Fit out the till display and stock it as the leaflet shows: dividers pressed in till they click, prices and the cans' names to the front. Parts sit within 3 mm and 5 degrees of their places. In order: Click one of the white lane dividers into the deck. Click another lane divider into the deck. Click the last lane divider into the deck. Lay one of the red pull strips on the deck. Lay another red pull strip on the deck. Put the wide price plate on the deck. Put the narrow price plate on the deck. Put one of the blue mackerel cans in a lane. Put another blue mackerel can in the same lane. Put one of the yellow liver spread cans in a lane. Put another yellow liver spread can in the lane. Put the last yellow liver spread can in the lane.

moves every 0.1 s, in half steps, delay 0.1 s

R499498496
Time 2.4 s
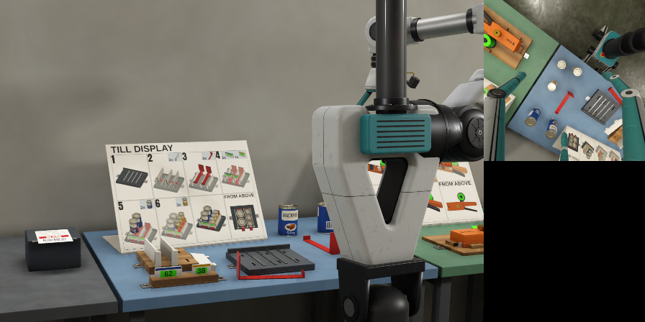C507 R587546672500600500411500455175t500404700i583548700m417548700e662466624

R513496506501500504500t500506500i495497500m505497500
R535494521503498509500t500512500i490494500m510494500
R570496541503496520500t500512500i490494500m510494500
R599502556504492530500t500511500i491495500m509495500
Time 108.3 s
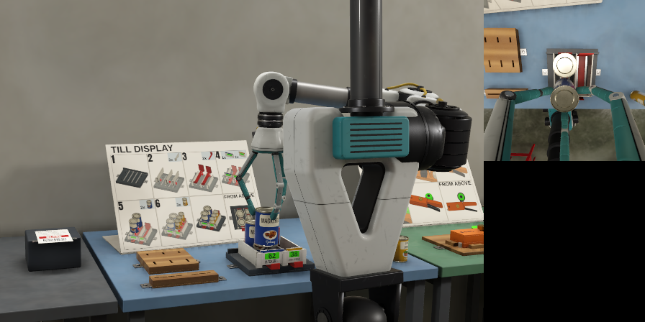C507 R517581641499600501599501485052t500468699i528517699m473516699e604520653

R497498503
R498500507
R498502505
R499504503
R497506499
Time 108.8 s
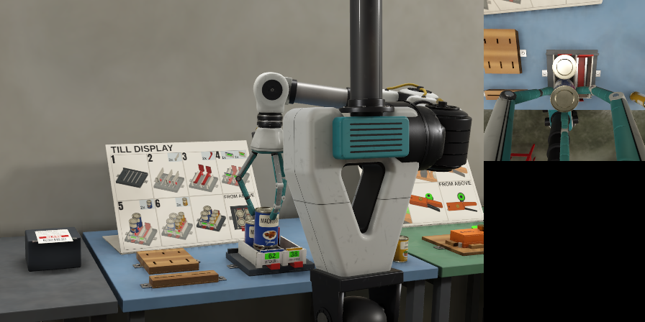C507 R517582642500600501599501485052t500468699i528517699m473516699e604520654

R499510498
R499512496
R499512496
R499510496
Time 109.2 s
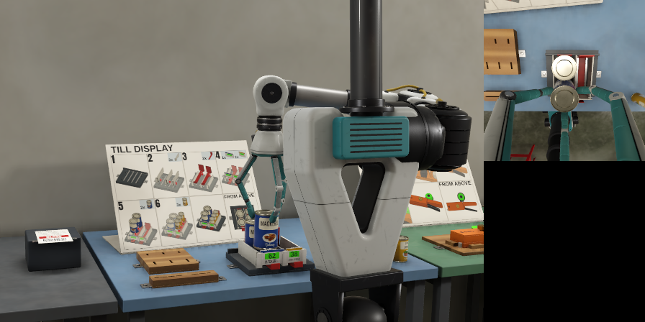C507 R517584642500600501599501485052t500468699i528517699m473516699e604521654

R499510496
R499510496
R499512496
R499512496
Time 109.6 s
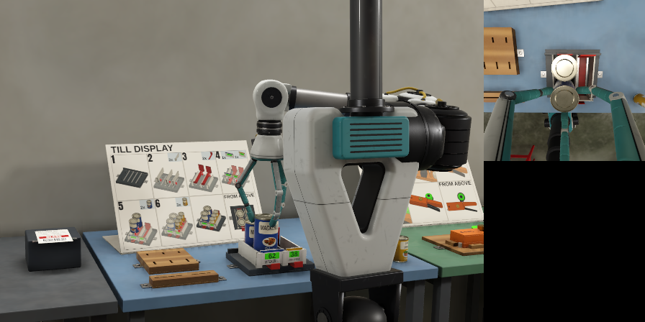C507 R517586642500600501599501485052t500468699i528517699m473516699e604522654

R499512496
R499510498
R499510498
R499510498
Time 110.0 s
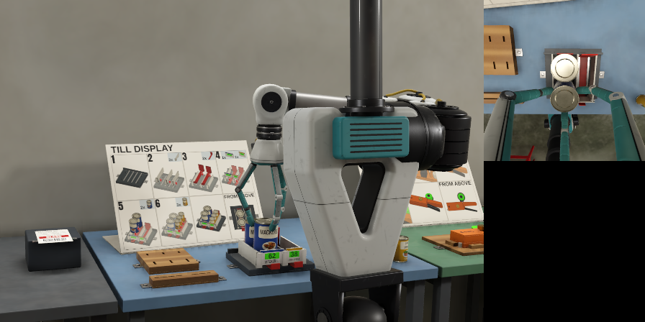C507 R517589642500600501599501485052t500468699i528517699m473516699e604523654

R499510496
R499510496
R499508496
R499506496
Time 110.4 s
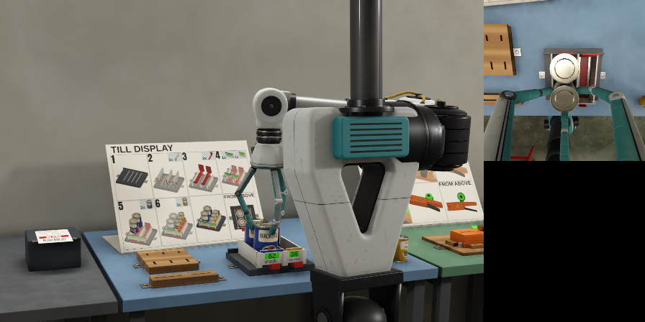C507 R517591642500600501599501485052t500468699i528517699m473516699e604524654

hold
hold
hold
R499498498
R499500498t500515496i478487493m521487493
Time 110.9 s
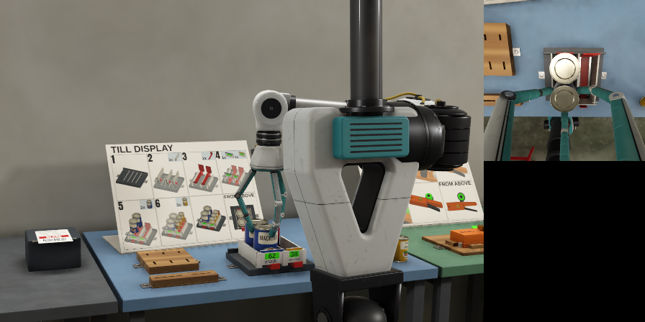C507 R516592642499600501599501485052t500468699i528517699m473516699e604525654

R499498498t500506499i491495498m508495498
Rt500499500i501500500m500501500
R499496496i501501500m499501500
R499492496t500499500i502501500m499501500
R501474496m499501500
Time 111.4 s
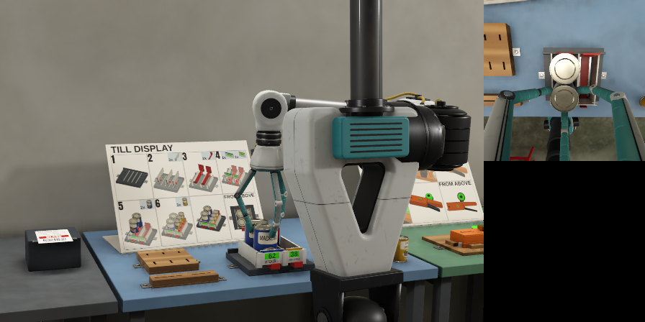C507 R516592642500600501599501485056t500465699i530518699m471517699e604525654

R504454499
R522436513499506498500e521466495
R547430530497514499500
R576450552495522498500m498501500
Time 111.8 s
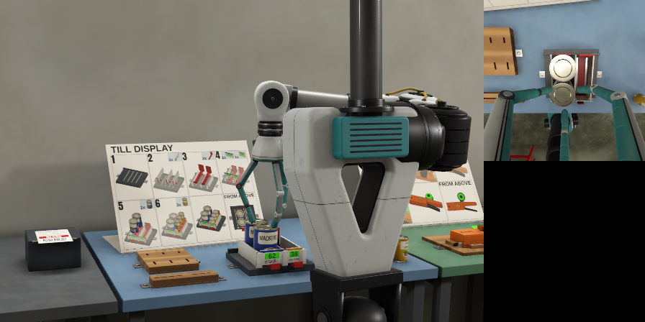C507 R518585643500600501599500484057t500465699i531519699m471518699e605522654

R598478567495530498500t500499500
R612502577492534496500m498500500
R617514579492538496500t500499501i501500500
R617518579494540494500
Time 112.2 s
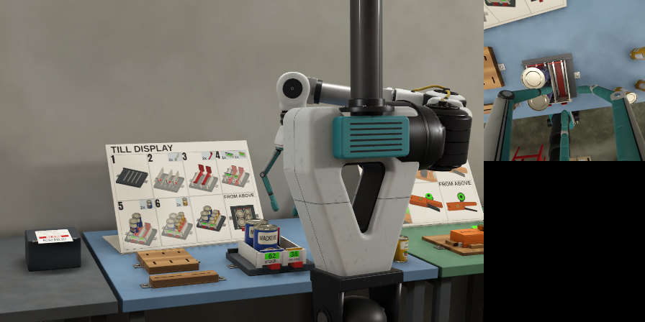C507 R534582654501600497595498468059t500464699i531519699m469518699e619521650

R617518579494542494500
R615518580494542494500
R617520579494542494500e570506464
R617520579493540492500
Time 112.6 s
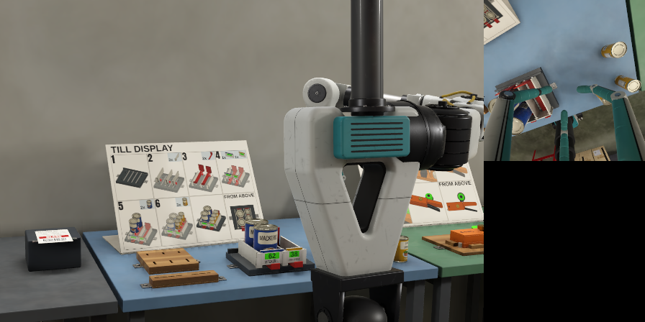C507 R553585668502600492584494447060t500464700i531518699m469518699e633523645

R617520579495540491500
R615518578495538491500
R612520575495534493500
R600520566498528494500
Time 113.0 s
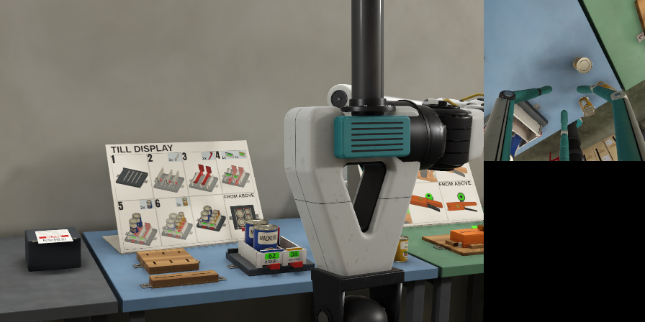C507 R573589681504599487570488430060t500464700i531518699m469518699e642524640

R583524555498522494500
R556528537501514496500
R533530520
R513522508
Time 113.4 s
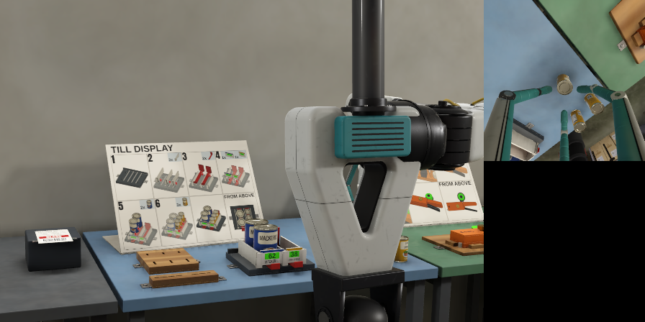C507 R586593690505599485561485422060t500464700i531518699m469518699e645526638

hold
R499502498
hold
R499498496
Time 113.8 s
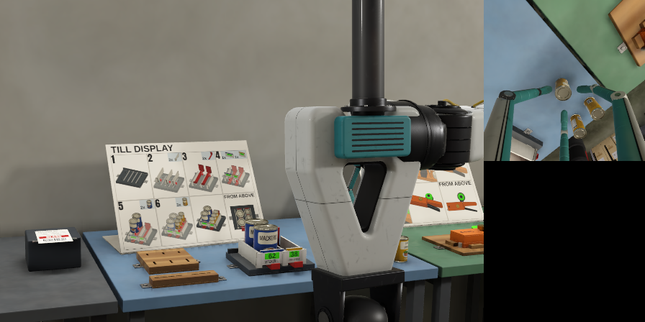C507 R587596691505599486560485422060t500464700i531518699m469518699e646527638

hold
R499502496t500505500i496497500m504498500
R499516498
R497526499t500505500m504498500
R499530498t500506500i496498500m504498500
R499526498i496498500m504498500
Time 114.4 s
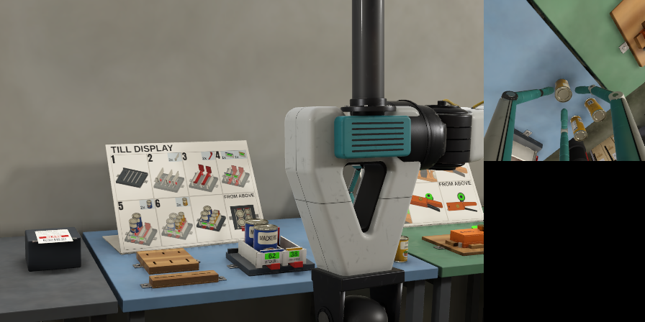C507 R587598691505599486560485422051t500469700i528516699m472516699e646527638

R499516496t500505500i496498500m504498500
Rt500505500i496498500m504498500
R499502496t500506500i496498500m504498500
Rt500500499i496498500m504498500
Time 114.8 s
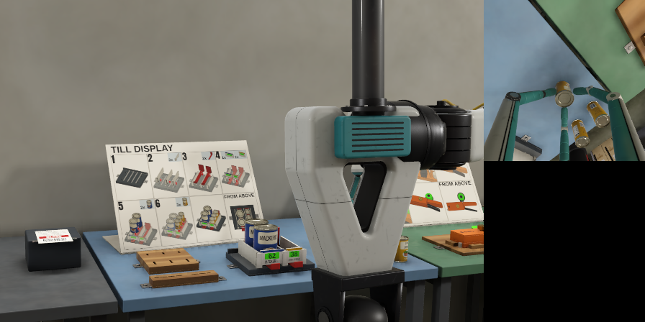C507 R587602691505599486560486422040t500475700i523514699m477514699e646528638

Rt500503499i498498499m502498499
Rt500508497i491495497m509494497
Rt500514496i485491495m515491495
Rt500515496i483490495m518490495
hold
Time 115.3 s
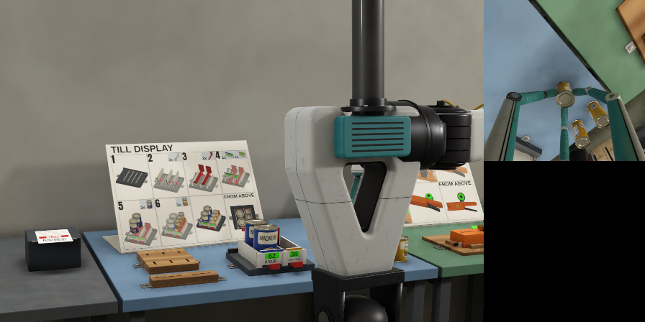C507 R587602691505599486560486422035t500478699i522513699m479513699e646529638

hold
R497476497499502498500i483490494m517490494
R490454495499508498500t500513497
R462436482500522500500e488480508
R431432467500538500500e479478514
R401438455502554499500
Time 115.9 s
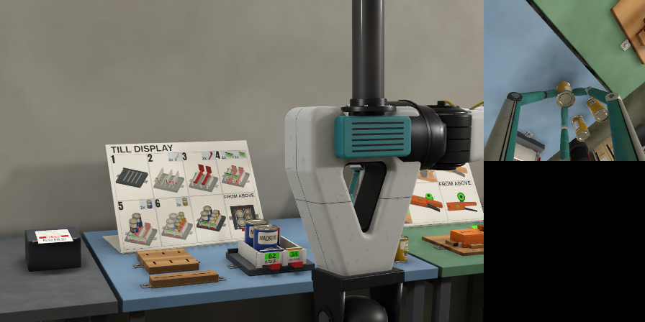C507 R585597690505599485557485419035t500478699i522513699m479513699e645527638

R386446447502566499500
R378454444502574499500
R377456440502580499500
R377456440502584499500
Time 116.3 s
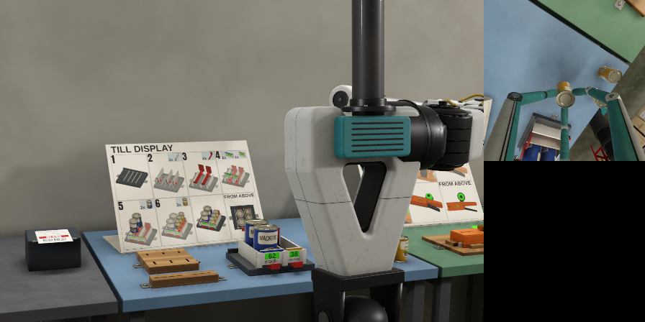C507 R568588683500599486527486405035t500478699i522513699m479513699e640524642

R375458441500586500500
R375458441500586500500e445482526
R377460440500582500500
R377466442502576499500
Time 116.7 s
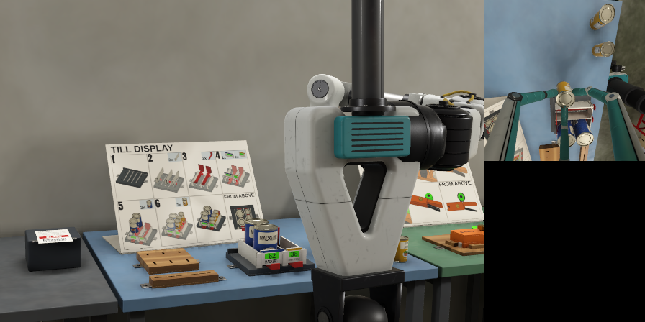C507 R547582674494599488480487403035t500478699i522513699m479513699e631522646

R384478444502566499500
R410508456500550500500
R440534468500534500500
R471548483
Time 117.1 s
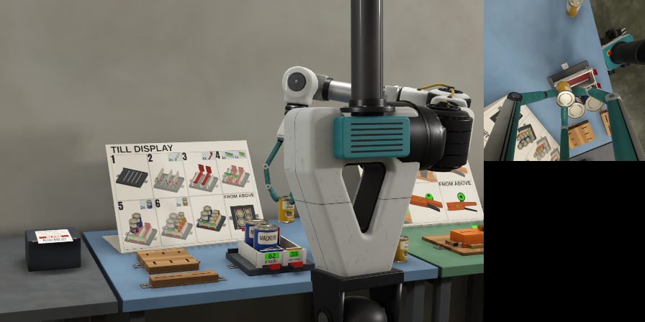C507 R528578665491599492445488417035t500478699i522513699m479513699e620519650

R488544491
R496528495501504502500
R499514496
hold
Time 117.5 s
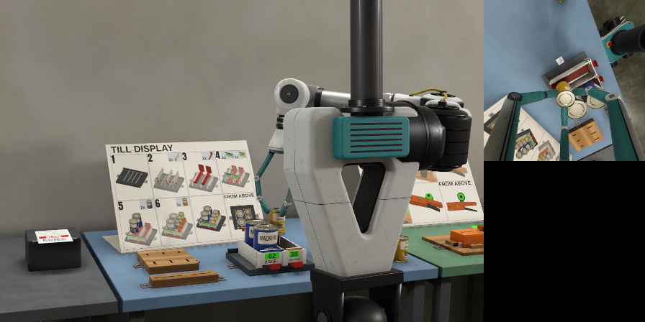C507 R524586663490599492438488422035t500478699i522513699m479513699e618522651

hold
hold
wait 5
R499496498500498500500
R501496502501496502500
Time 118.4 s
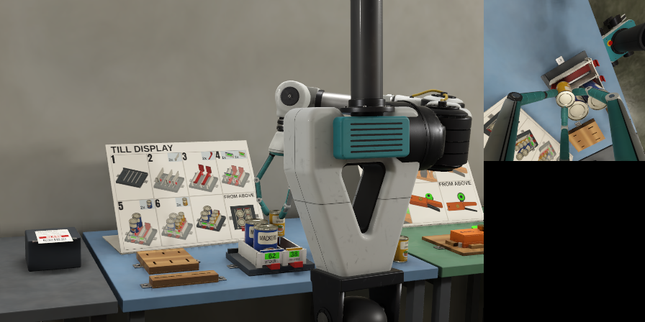C507 R524586663490599493438488423035t500478699i522513699m479513699e618523651

R499498503
R499502503
R498506501
R499508498t500512497i482490494m518491494
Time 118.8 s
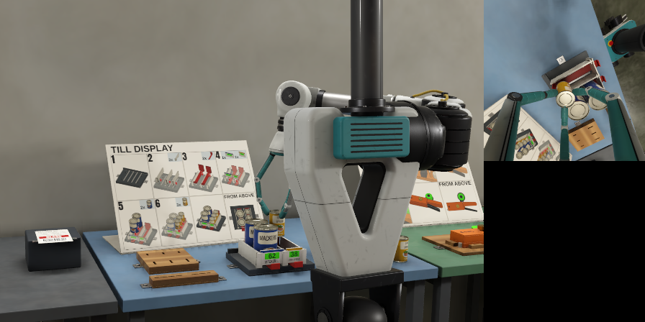C507 R524587664489599493439487422035t500478699i522513699m479513699e619523651

R499510498
R501512497
R499512498
R499512498
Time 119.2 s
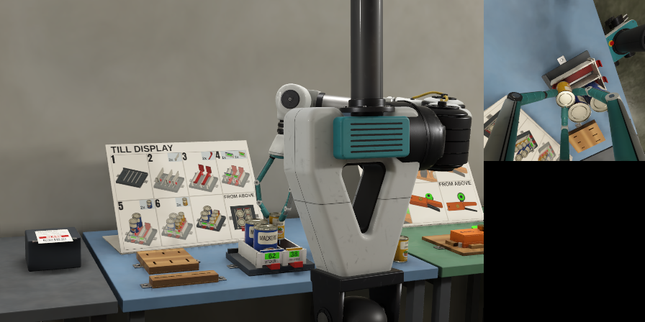C507 R524589664489599493439487422035t500478699i522513699m479513699e619524651

R497510499
R497512499
R497512499
R498512501
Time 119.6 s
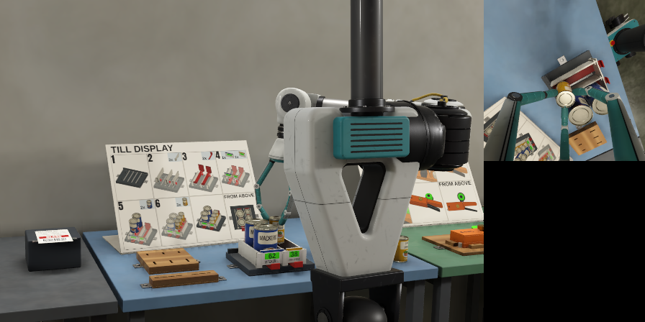C507 R524591664489599493439487422035t500478699i522513699m479513699e619525651

R498512501
R499512498
R499512496
R501512496
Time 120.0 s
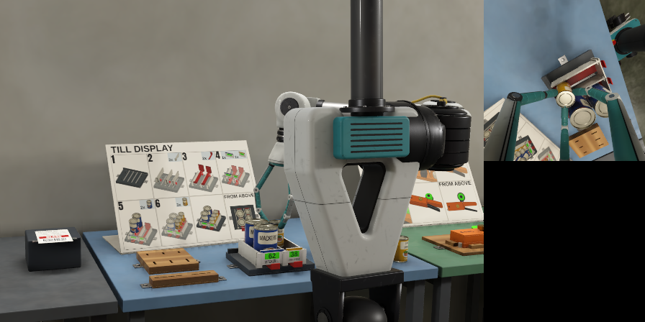C507 R524594665489599493439487422035t500478699i522513699m479513699e619526651

R501510496
R501510496
R499508496
R499506496
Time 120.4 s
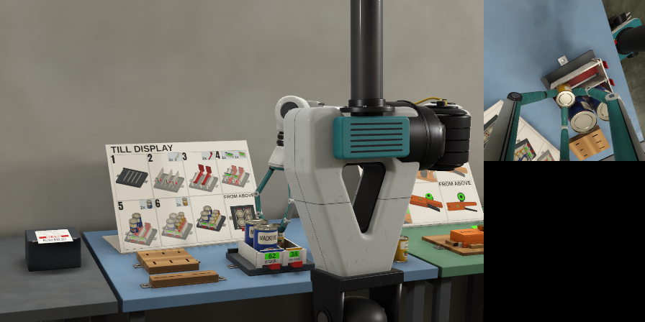C507 R524596665489599493439487422035t500478699i522513699m479513699e619527651

R499504496
hold
hold
hold
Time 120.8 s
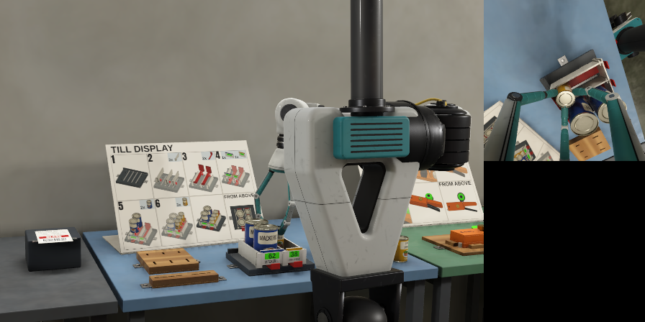C507 R524597665489599493439487422035t500478699i522513699m479513699e619528651

hold
hold
R499498498
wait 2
Rt500507498i489494497m511494497
Rt500501500i498499500m502499500
Rt500499500i501500500m499500500
Rt500499500i501501500m499501500
Rt500498500i501501500m498501500
Rt500498500i502501500m498501500
Rt500496500i503502500m497502500
Ri502501500m498501500
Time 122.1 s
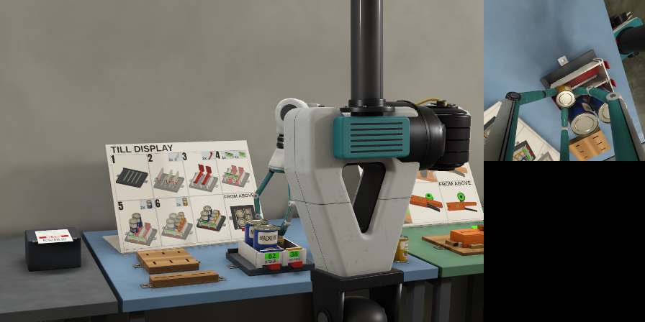C507 R524597665489599493439487422041t500475699i524514699m476515700e619528651

Rt500497500
Rt500498500
R499490498
R499470498t500499500e504484499
R513450495503502501500
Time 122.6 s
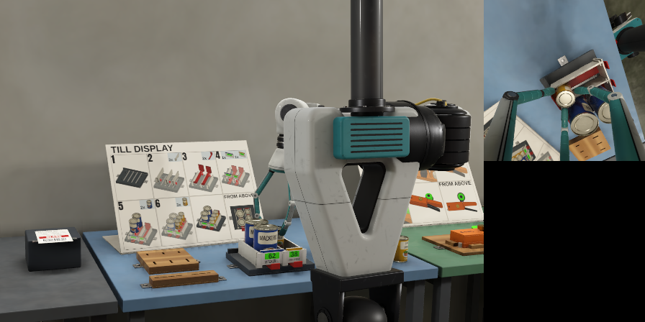C507 R524597665489599493439487422046t500471699i526515699m475515700e619528651

R544442486507508502500
R582448479514514504500
R613468472518520504500
R632484470521524505500
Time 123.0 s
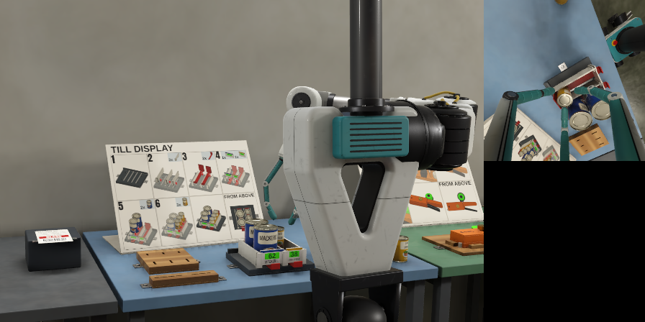C507 R532589663487599498436490424047t500471699i526515699m475515700e626524648

R637498468524526506500
R638502466524528508500
R638504464525528510500
R636506464523528511500
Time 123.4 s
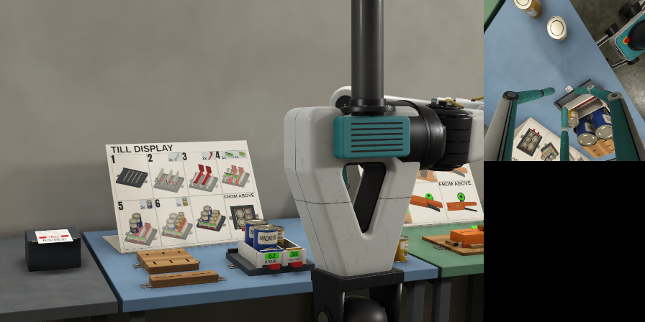C507 R555588660483598514425497434047t500470699i526515699m475515700e650524635

R633506468521526512500
R625508470519524510500
R610512474516518509500
R586516478511514507500
